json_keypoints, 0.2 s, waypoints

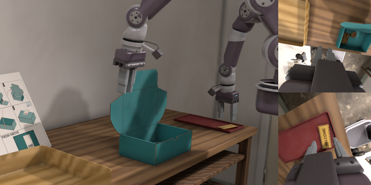R 427 -379 61, -3 -14 -99, -96 28 -1, 57. L 478 358 271, 15 -2 -99, -6 -100 1, 20. Base. Camera -266 1416 503, 54 -82 -18, -83 -55 5
{"right": {"points": [431.1, -362.4, 179.7, 464.3, -390.0, 61.3, 390.5, -368.8, 60.6]}, "left": {"points": [460.2, 359.9, 389.9, 477.0, 337.7, 271.4, 479.5, 377.8, 271.1]}, "base": [0.0, 0.0, 0.000]}

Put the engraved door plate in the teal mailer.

{"right": {"points": [431.6, -367.6, 176.5, 464.3, -397.4, 58.5, 391.0, -374.2, 57.4]}, "left": {"points": [460.1, 360.1, 389.8, 476.9, 337.9, 271.3, 479.4, 378.0, 271.0]}, "base": [0.0, -0.2, 0.000]}
